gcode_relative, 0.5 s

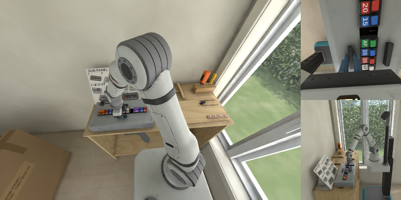R 392 311 86, 0 -1 -100, 100 0 0, 12. Base. Head -5 49. Camera 0 143 694, 65 -6 -75, -9 -100 0

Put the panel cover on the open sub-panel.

G91 G1 X0.1 Y0.0 Z3.8 A0.1 B0.7 C0.0 S22.8
